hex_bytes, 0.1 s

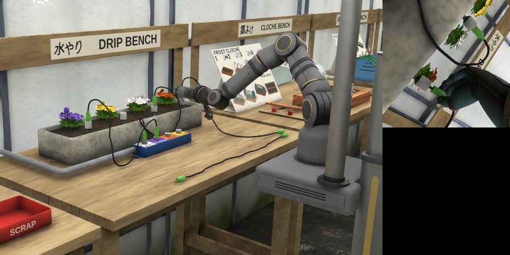R -23 425 2090, -14 5 99, -98 -16 -13, 7, tips 11 29 104, 20 49 105, 5 49 105. Base. Camera 580, 1 26 96, 100 -3 0

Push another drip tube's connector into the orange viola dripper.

8127FB801800800800FFF800800800800800800800800800800800800
